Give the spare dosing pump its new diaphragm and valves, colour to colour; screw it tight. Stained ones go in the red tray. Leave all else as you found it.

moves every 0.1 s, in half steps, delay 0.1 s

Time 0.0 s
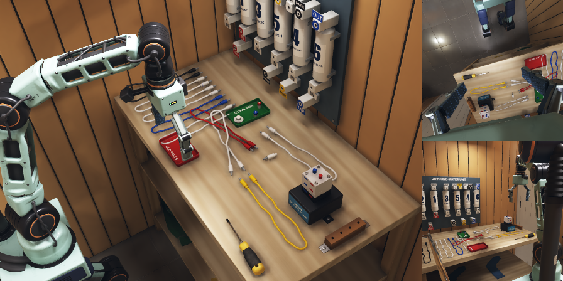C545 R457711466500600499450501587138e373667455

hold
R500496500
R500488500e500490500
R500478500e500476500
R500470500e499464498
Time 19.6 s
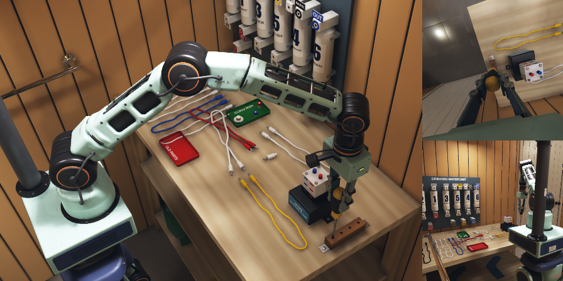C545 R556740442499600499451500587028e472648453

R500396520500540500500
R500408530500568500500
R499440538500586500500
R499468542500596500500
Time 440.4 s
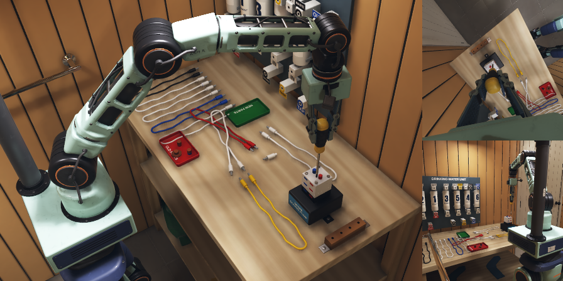C545 R547715469500600500407500464028e461636452

R500504500500396500500
R500502500499398498500
R500502500501398497500
R498502501502404499500
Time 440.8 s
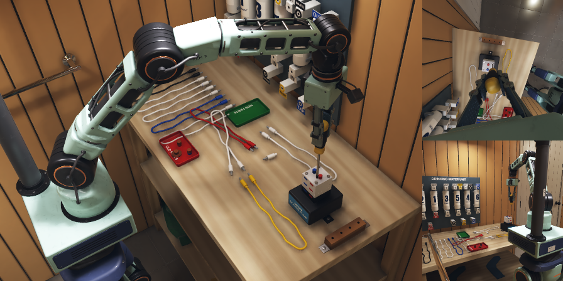C545 R547716469501600500460500408028e461636448

R500502500500440500500
R500502500500480500500
R501500502
R500498500500500500500
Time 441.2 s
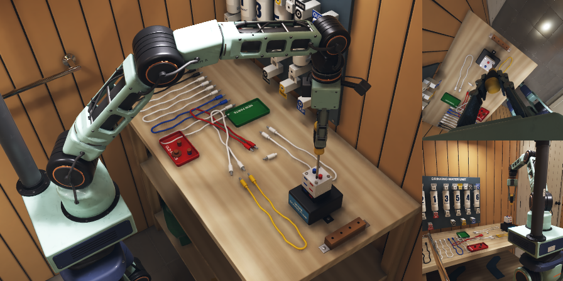C545 R547716469501600501486501401028e461636446

R500500500
R501508502
R501516502
R501520502
R500520500500508500500
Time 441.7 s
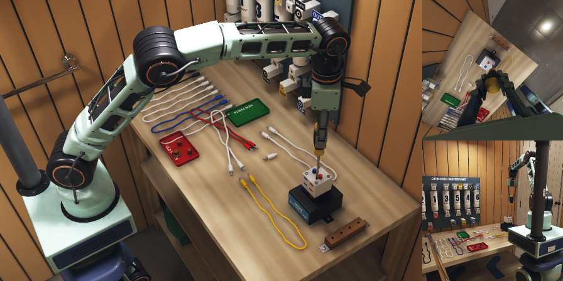C545 R547718469501600500486500401028e462637446

R500512500500546500500
R501510502500586500500
R501510502500606500500
R501510502501610502500
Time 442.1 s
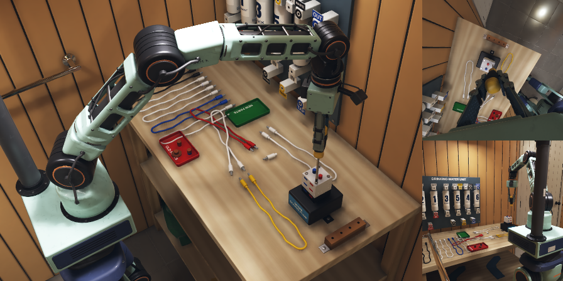C545 R547719469501600500454500411028e462637448

R501510502501612502500
R501510502500610500500
R501510502500610500500
R501510502502610499500
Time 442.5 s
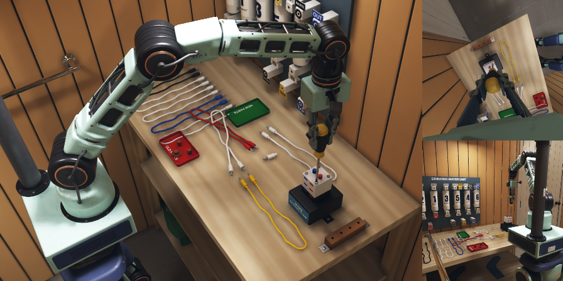C545 R547719469500600499401500483028e461637454

R501510502502610499500
R501510502502610499500
R503510503502612499500
R503510503503610501500
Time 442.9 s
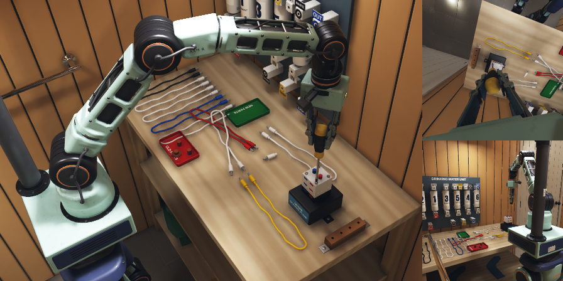C545 R547719468500600500421501561028e460636458

R503510503502610499500
R502510504502612499500
R501510502500612500500
R501510502500612500500
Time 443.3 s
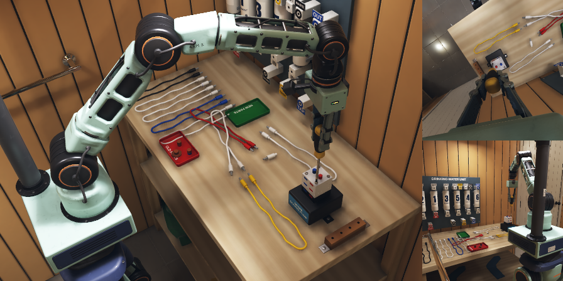C545 R547719469500600500492500600028e460637462

R501510502502610499500
R501510502502612499500
R503510503502610499500
R503510503500610500500e499508529
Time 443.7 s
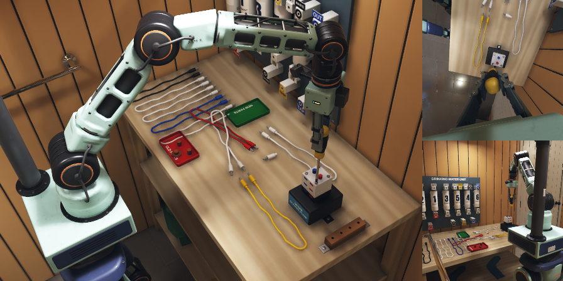C545 R547719468500600500560500580028e460638465

R502510504500610500500e499508529
R502510504502610499500e498506525
R501510502502612499500
R502510504502610499500
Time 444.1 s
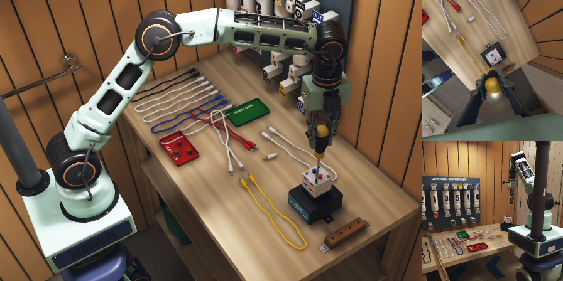C545 R547719468500600500600500500028e460640472

R502510504500610500500
R503510503500604500500
R503510503502566499500
hold
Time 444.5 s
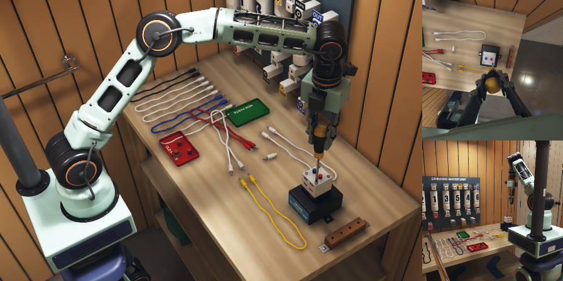C545 R547720469499600500573500431028e460642475

hold
hold
R501496502502498499500
R501486502502488499500
